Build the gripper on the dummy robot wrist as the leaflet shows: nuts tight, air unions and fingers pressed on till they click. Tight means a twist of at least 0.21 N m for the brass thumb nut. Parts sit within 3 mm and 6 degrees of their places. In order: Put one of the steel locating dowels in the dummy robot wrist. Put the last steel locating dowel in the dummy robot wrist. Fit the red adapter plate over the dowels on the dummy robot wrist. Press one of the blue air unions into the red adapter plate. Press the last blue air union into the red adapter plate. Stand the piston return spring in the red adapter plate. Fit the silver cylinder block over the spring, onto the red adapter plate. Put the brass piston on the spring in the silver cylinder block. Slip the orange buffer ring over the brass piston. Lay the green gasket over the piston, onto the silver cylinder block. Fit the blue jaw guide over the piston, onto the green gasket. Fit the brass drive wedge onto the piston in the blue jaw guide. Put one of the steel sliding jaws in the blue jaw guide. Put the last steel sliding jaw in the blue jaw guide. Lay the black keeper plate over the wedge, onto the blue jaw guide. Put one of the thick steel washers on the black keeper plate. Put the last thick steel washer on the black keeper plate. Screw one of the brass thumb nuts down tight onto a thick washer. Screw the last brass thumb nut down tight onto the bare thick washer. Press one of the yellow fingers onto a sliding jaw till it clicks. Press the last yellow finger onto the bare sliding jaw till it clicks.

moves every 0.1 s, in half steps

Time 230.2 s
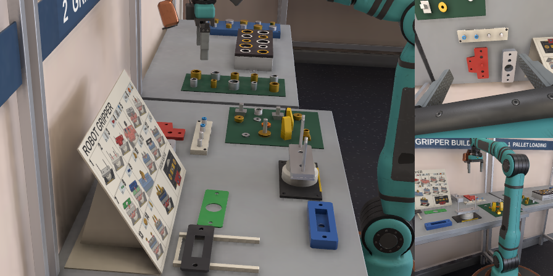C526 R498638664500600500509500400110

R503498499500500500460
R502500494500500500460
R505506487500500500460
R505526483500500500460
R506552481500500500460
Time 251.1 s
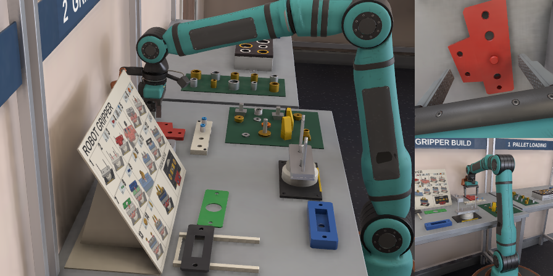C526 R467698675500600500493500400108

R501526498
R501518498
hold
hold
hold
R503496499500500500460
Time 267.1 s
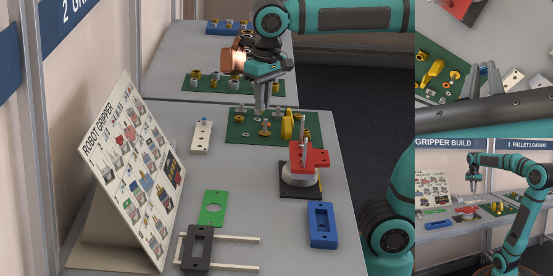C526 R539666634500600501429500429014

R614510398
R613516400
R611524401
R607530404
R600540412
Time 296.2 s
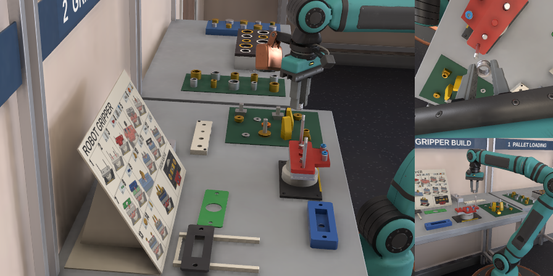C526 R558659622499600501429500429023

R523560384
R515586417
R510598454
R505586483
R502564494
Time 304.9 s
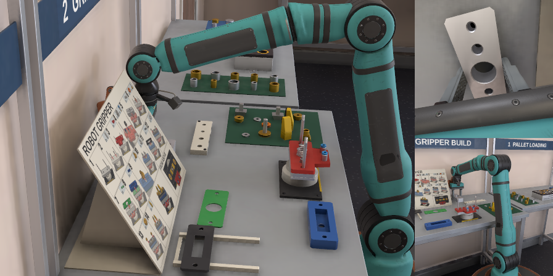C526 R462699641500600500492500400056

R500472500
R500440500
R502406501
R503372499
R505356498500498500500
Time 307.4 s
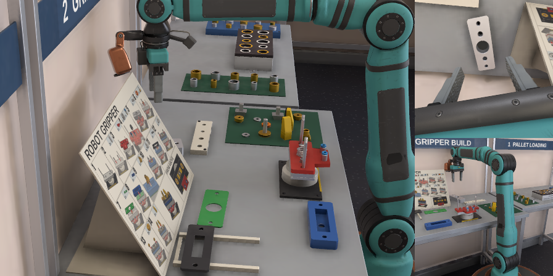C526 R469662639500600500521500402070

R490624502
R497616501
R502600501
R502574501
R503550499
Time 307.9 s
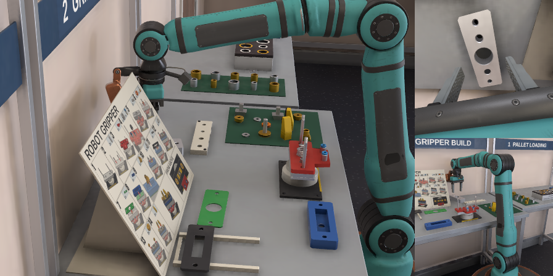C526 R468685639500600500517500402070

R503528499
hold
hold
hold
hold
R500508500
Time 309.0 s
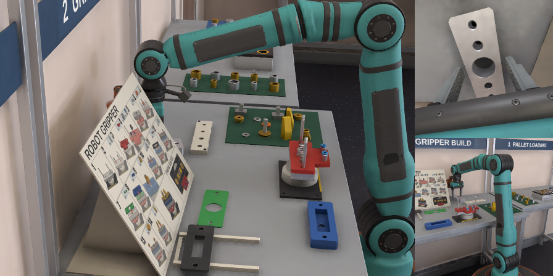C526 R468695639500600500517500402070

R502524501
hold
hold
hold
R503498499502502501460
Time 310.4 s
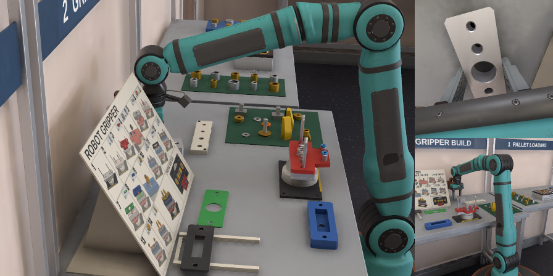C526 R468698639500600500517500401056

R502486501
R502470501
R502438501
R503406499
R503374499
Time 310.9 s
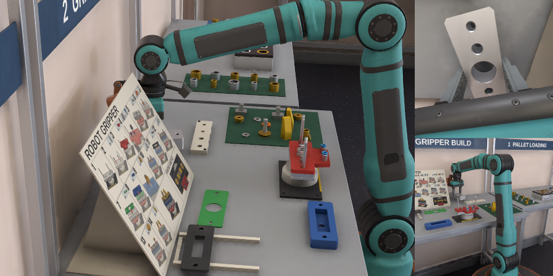C526 R468690639500600500517500401056

R503358499
R512350496
R527352492
R554364484
R580382475
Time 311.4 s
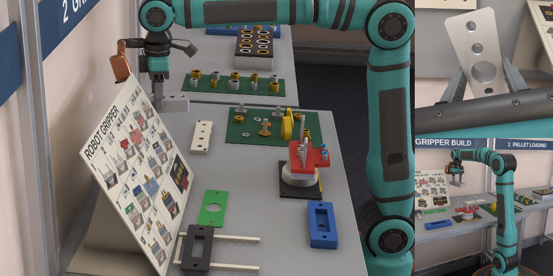C526 R472662638500600500517500401056

R607412467500496500500
R622442462500490500500
R625468461500476500500
R619484465500464500500
R610494466500454500500
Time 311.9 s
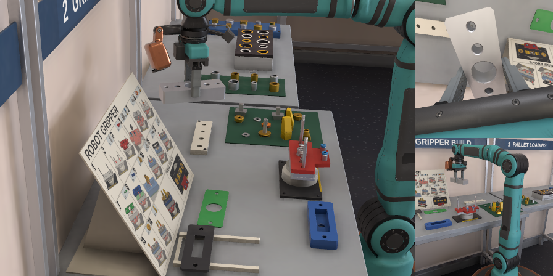C526 R495653630500600500530500405056

R605496468500450500500
R602498469500448500500
R601498471500450500500
R601498471500450500500
R601498471500450500500
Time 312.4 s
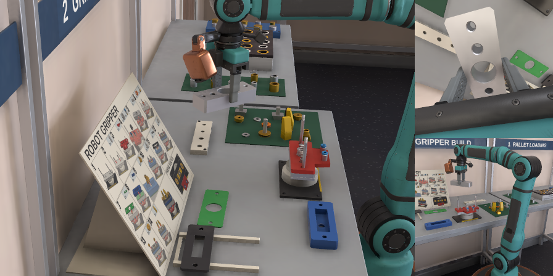C526 R515654624499600501561501421056

R602498469500448500500
R602498469499448497500
R602500469499450497500
R599500470499450497500
R599502470500450500500
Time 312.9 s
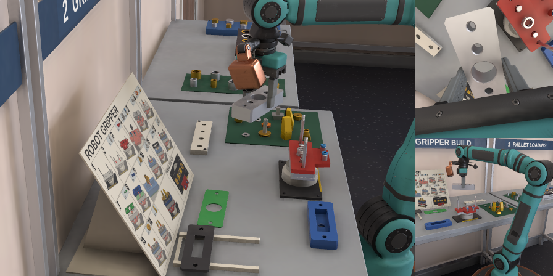C526 R534655618500600500585500447056

R599502470500450500500
R601504471500448500500
R599504470500450500500
R593506474498452499500
R582508476498458499500
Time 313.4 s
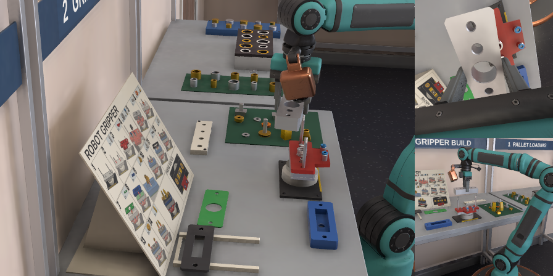C526 R553657612499600501598501479056

R562510482498468499500
R542508487500478500500
R523504492500488500500
hold
hold
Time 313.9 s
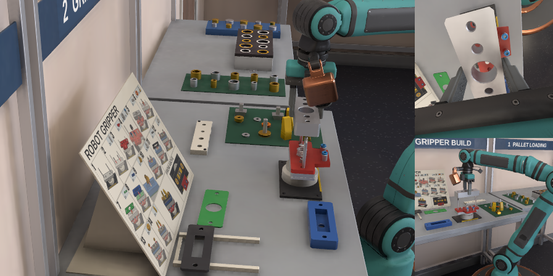C526 R560659609499600500600501491056

R503496499
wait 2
R502496501
R502500501
R502504501
R502506501
R502508501
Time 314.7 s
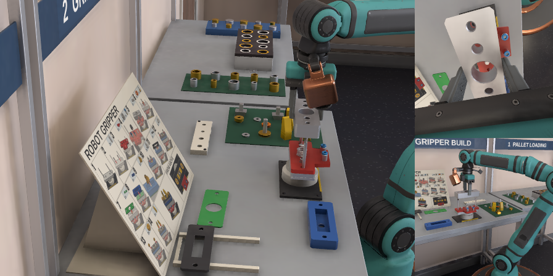C526 R560660610500600500600500491056

R502508501
R503508499
R503506499
R503504499
R502500501
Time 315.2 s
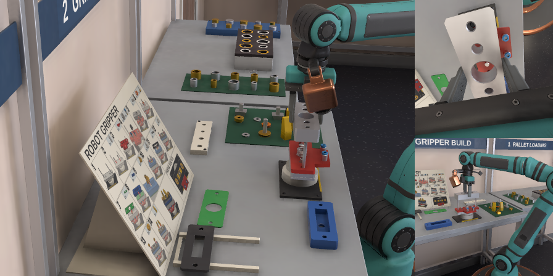C526 R560662609500600500600501491056

hold
hold
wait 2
R500500500
R500510500
R500524500
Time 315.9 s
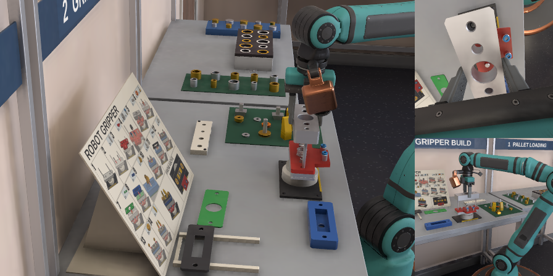C526 R560663610500600500600501491056

R503538499
R503548499
R503552499
R502554501
R502552501
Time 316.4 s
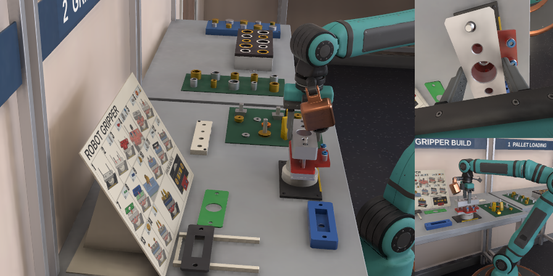C526 R560674609500600500600500491056

R502542501
R502530501
R502518501
R502510501
hold
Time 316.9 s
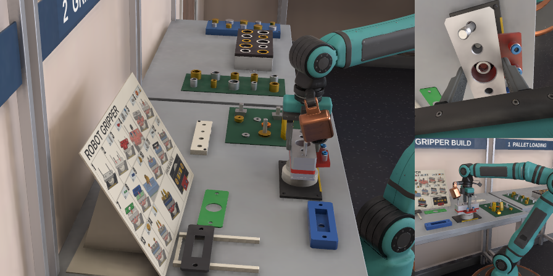C526 R560680610500600500600500491056

hold
R502500501500498500500
hold
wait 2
R502494501500500500500
hold
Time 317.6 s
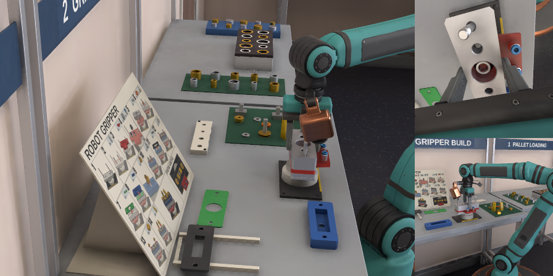C526 R560680610500600500600500492056

hold
hold
hold
R502498501500500500510
R502498501500500500508
hold
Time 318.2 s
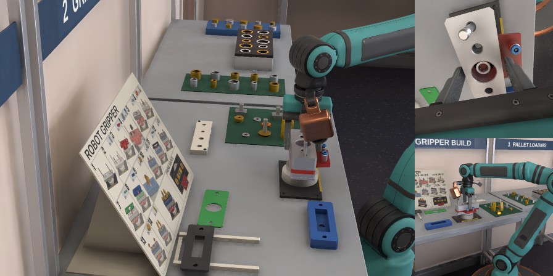C526 R560680610500600500600500492064

R501500498
hold
hold
hold
R502486501
R502472501
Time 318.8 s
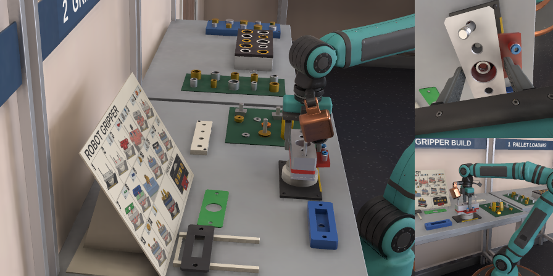C526 R560680609500600500600500492064

R502444501
R500422504
R494402526
R486396553500500500462
R479416587
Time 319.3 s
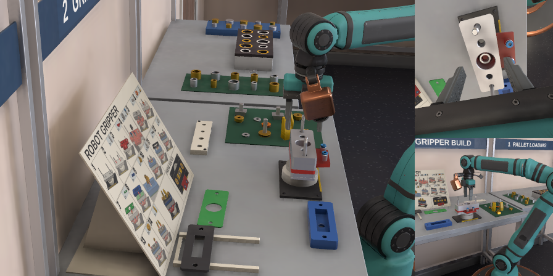C526 R560666613500600500600500492056

R471446609
R467478625
R464498632
R464514637
R464526639
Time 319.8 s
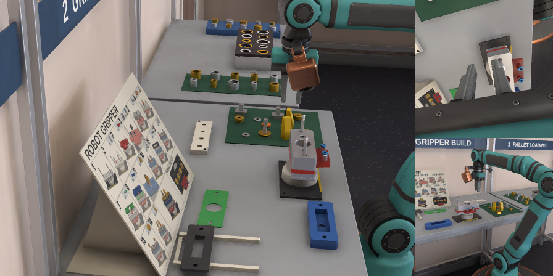C526 R553659636500600499600500492026

R464538639
R465548635
R467562629
R470576622
R474588604
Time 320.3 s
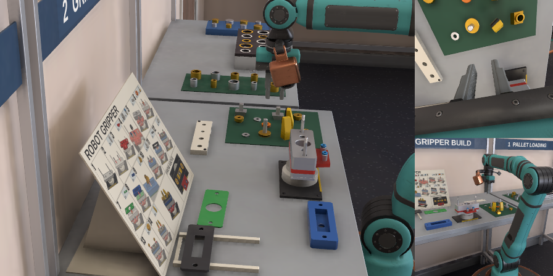C526 R546669662500600499600500492026

R481592581
R489582552
R497564529
R499540513
hold
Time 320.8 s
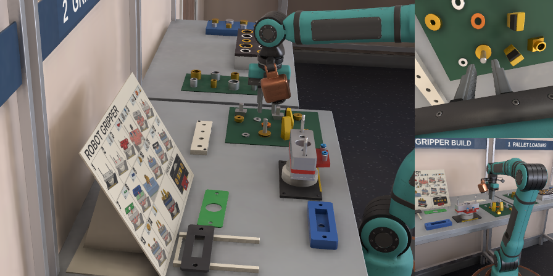C526 R544683673500600499600500492026

hold
hold
hold
R502508501
R503518499
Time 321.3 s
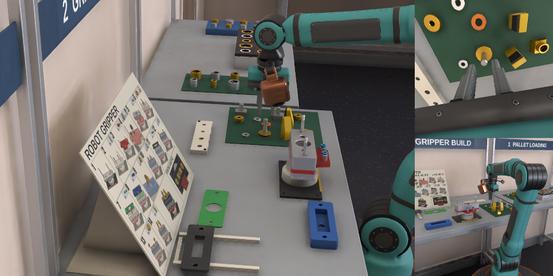C526 R544686673500600500600500492026

R503532499
R503540499
R502538501
R502532501
R502520501
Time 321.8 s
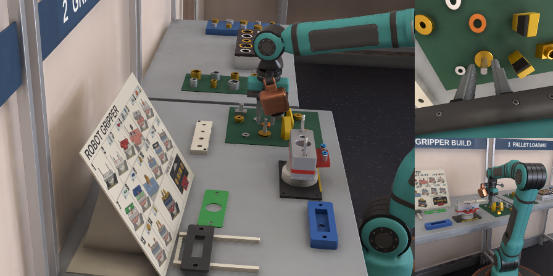C526 R544693673500600500600500492026

R502510501
hold
hold
R503498499502502501474
hold
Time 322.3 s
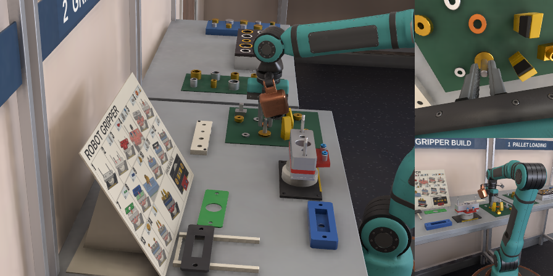C526 R544694673500600500600500492015

hold
R502498501500500500500
hold
hold
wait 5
R502486501
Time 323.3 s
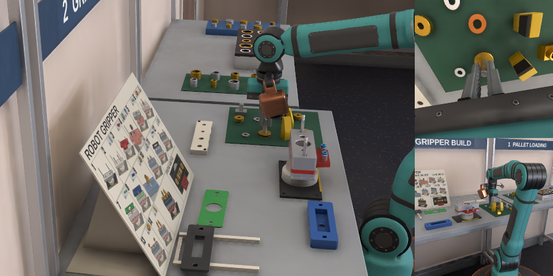C526 R544694673500600500600500491011

R502470501
R504440495500502500500
R506414485500504500500
R512390466500506500500
R516378446500508500500
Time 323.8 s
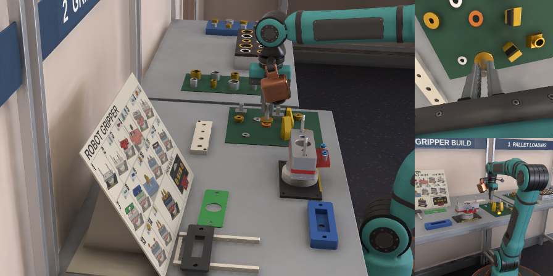C526 R545680670500600501599500489011

R523380425500508500500
R528388408500508500500
R532402392500508500500
R534414382498508499500
R536430372497508501500
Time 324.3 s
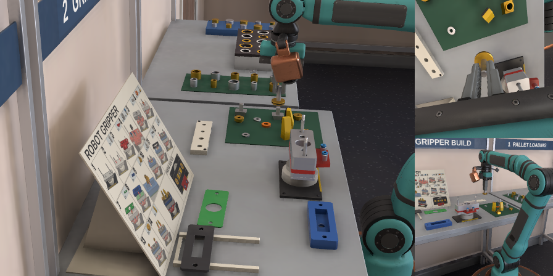C526 R550660651500600502599500483011

R539444367497508501500
R539460365497508501500
R539472365498508499500
R539492367498508499500
R537510366498508499500
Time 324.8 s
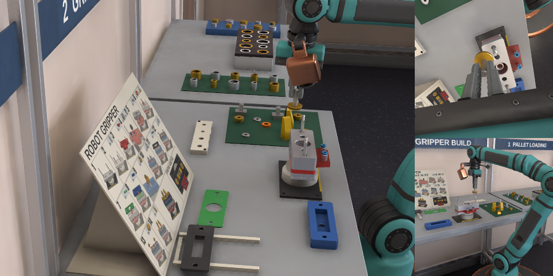C526 R557653624500600502597501478011

R533538386
R525564411496506498500
R516574446
R507566473
R505544489
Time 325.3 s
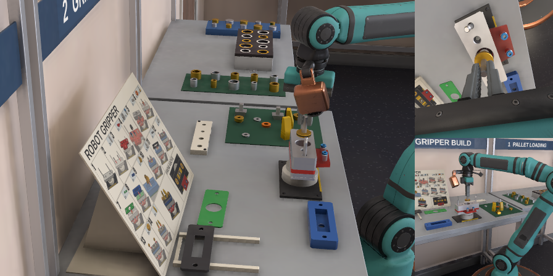C526 R560665610500600501597500475011

hold
hold
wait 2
R500500500
R500502500
R500506500
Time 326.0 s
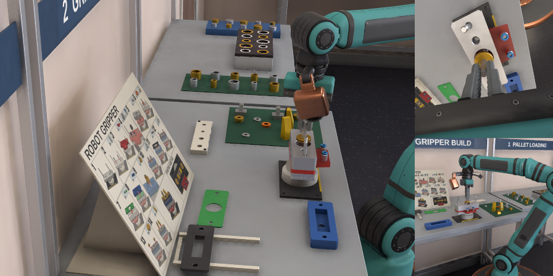C526 R560667610500600500597500475011

R502510501
R502512501
R502512501
R502512501
R502512501
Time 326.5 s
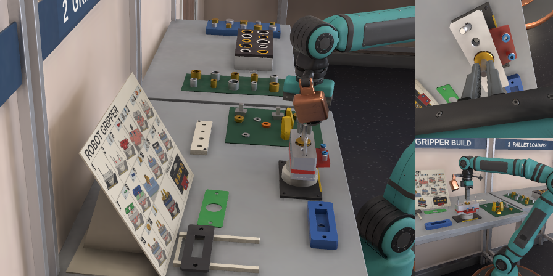C526 R560669610500600500597500475011

R500512500
R500510500
R500510500
R502510501
R502510501
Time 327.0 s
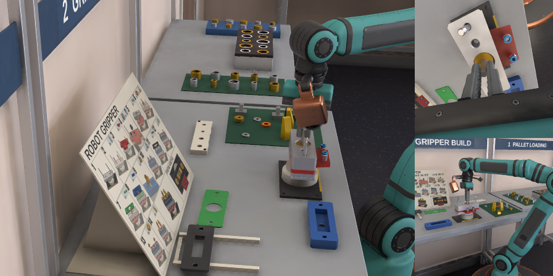C526 R560672610500600500597500475011

hold
hold
hold
R502500501501500503510
R502500501501500503509
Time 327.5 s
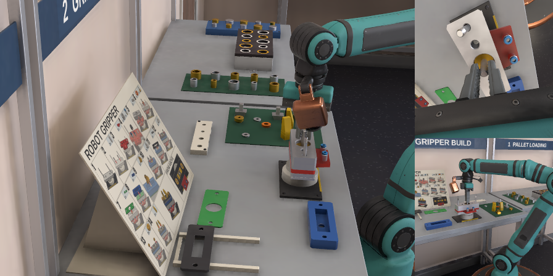C526 R560673610500600501597500474020

hold
R501500498500500500500
R501498498
hold
hold
hold
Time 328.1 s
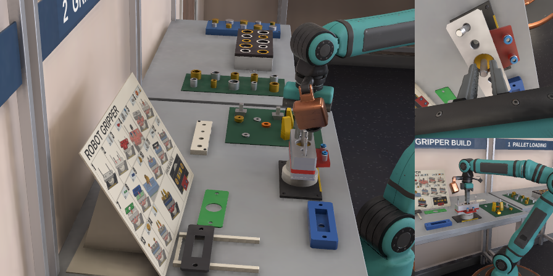C526 R560673610500600501597501474020

R502488501
R501472503
R498448510
R496428524
R489426556
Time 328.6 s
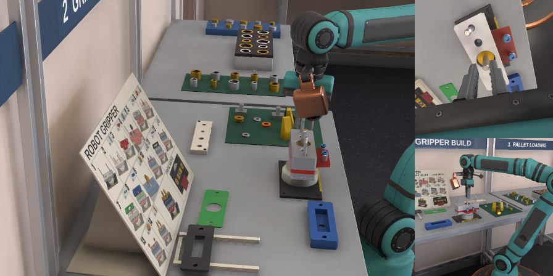C526 R560665612500600500597501475020

R485436593500502500521
R480458620
R477478631
R477498633
R477510633
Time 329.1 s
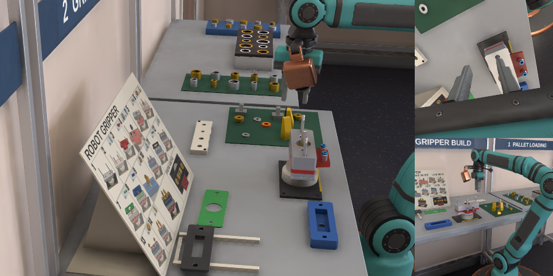C526 R556659635500600499597500474041

R476520635
R476528640
R475540641
R475550641
R475562637
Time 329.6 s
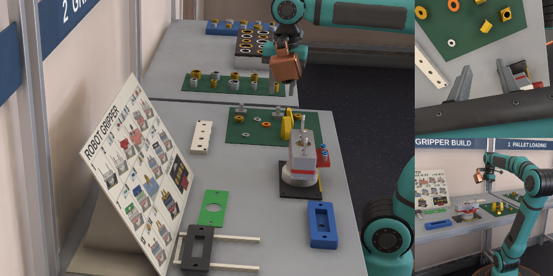C526 R551664659500600499597500474041

R477572631
R479586621
R481598611
R485608592
R490610570
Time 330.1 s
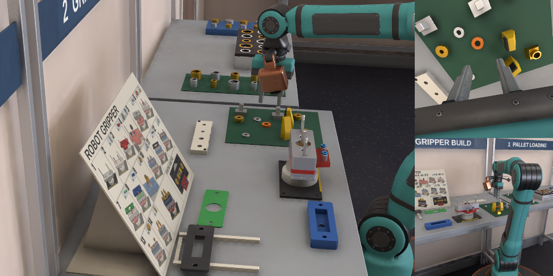C526 R547683684500600500596500474041

R494598545
R499574523
R500548511
hold
hold
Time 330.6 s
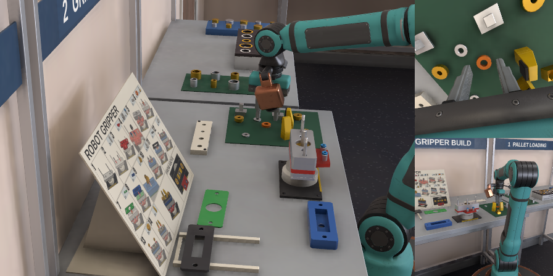C526 R546696689500600500596500474041

hold
hold
R501508498
R501518498
R501526498
R503526499
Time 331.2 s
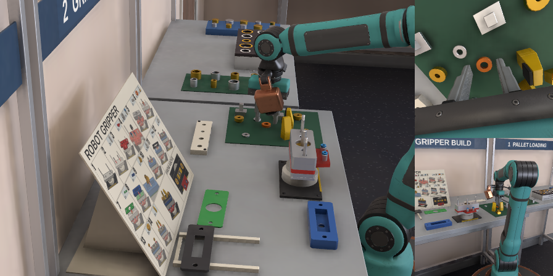C526 R546699688500600500596500474041

R503518499
hold
hold
hold
R502498501500500500460
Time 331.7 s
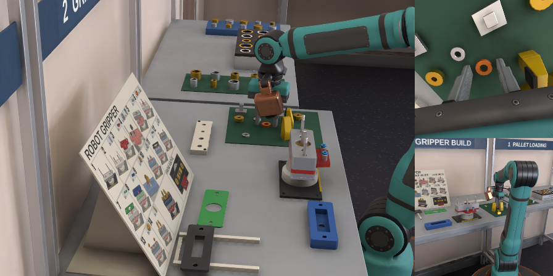C526 R546701688500600500596501474037

hold
hold
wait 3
R503488499
R503474499
R503446493500502500500
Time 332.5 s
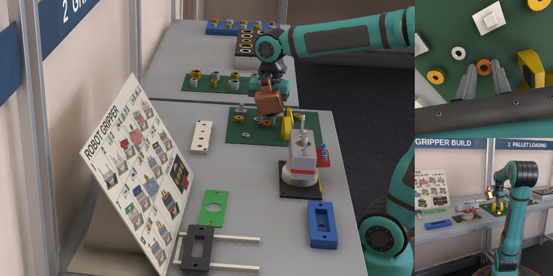C526 R546698688500600500596500474025

R504422484500504500500
R508400466500506500500
R512388446500506500500
R516390425500506500500
R519398408500506500500
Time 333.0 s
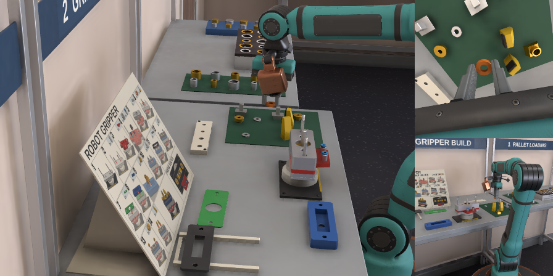C526 R548679679500600501595501470025

R523410395500506500500
R525420385498506499500
R526432376498506499500
R527442373497508501500
R527454368497508501500
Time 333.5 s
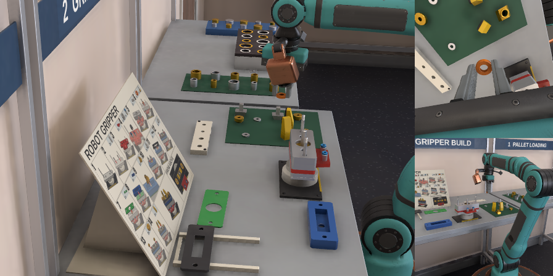C526 R552665656500600502594501466025

R528462366
R529472365498506499500
R527480364498506499500
R526488366496506498500
R526496366496506500500
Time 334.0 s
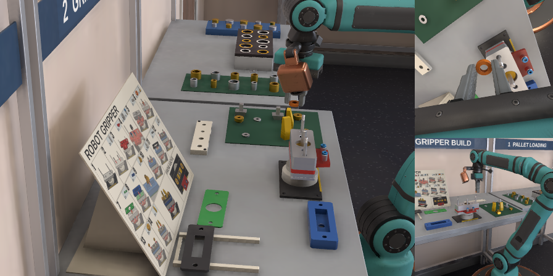C526 R557660630500600502592501462025

R527506375496506500500
R524518386497506501500
R519526415
R511528442498504499500
R507522468
